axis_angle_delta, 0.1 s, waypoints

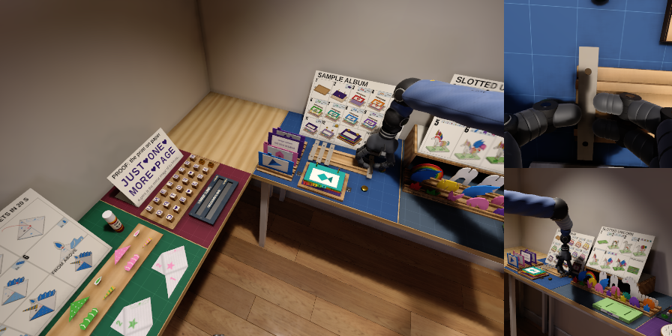R 877 -446 797, 0 0 -100, 33 94 0, 11, tips 0 -19 158, 15 15 160, -15 16 160. Base. Camera 136 -1 1588, 66 6 -75, 9 -100 -1

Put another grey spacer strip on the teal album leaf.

position: 0.0 0.0 0.6; rotation: -0.34 -0.24 0.91 0.7; gripper: 0.0; thumb: 0.0 0.3 -0.1; index: 0.0 -0.2 -0.1; middle: 0.0 -0.2 0.0
base: 0.0 0.0 0.0
